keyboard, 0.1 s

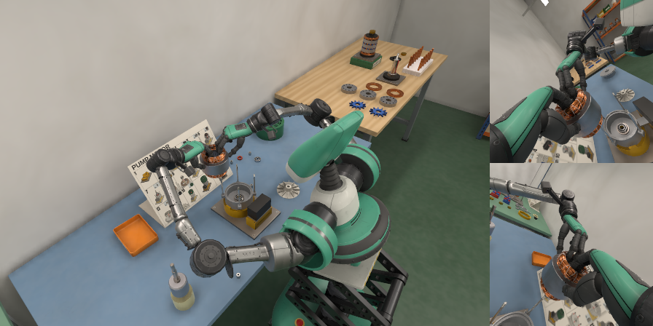R -94 745 896, -42 90 -10, -87 -44 -22, 21, tips 16 30 124, 24 66 125, 8 65 125, -10 43 56, -22 42 51. L -165 745 849, 27 90 35, -52 44 -73, 21, tips 15 -28 124, 24 -64 125, 6 -65 125, -10 -42 56, -22 -41 51. Base. Camera 1056, -2 66 75, 100 3 0

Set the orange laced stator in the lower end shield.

R> d4 q1 x15 L> d5 s1 q1 x15
